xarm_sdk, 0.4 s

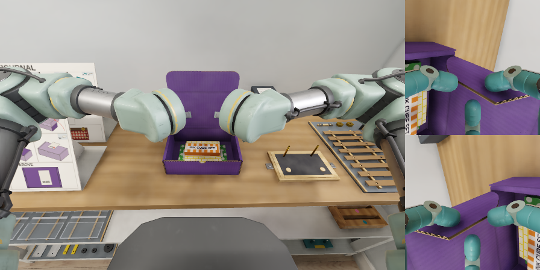R 519 -108 163, 78 -14 -61, -41 63 -66, 30, tips 0 -23 133, 22 13 132, -18 10 133. L 520 106 163, 78 13 -62, 42 62 66, 30, tips 0 23 133, 22 -13 132, -18 -10 133. Base. Head 0 43. Camera 109 0 473, 73 0 -68, 0 -100 0
right.set_servo_cartesian([519.3, -108.5, 162.8, -132.9, 25.5, -122.1])
right.set_gripper_position(179)
right.move_thumb(0.0, -22.8, 132.9)
right.move_index(21.8, 13.2, 132.4)
right.move_middle(-18.0, 10.3, 132.6)
left.set_servo_cartesian([520.0, 106.5, 162.8, 133.1, 25.3, 121.5])
left.set_gripper_position(180)
left.move_thumb(0.0, 22.9, 133.0)
left.move_index(21.7, -12.9, 131.9)
left.move_middle(-18.4, -10.3, 132.6)
base.move(0.0, 0.0, 0.0)
head.move(0.0, 42.6)

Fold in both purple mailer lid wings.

right.set_servo_cartesian([519.1, -108.2, 162.9, -132.9, 25.5, -122.1])
right.set_gripper_position(148)
right.move_thumb(0.0, -20.1, 132.4)
right.move_index(18.5, 10.9, 132.9)
right.move_middle(-18.2, 10.3, 132.5)
left.set_servo_cartesian([520.0, 106.3, 162.9, 133.0, 25.3, 121.4])
left.set_gripper_position(148)
left.move_thumb(0.0, 19.6, 131.9)
left.move_index(18.7, -11.1, 132.8)
left.move_middle(-18.7, -10.6, 132.7)
base.move(0.0, -0.1, 0.0)
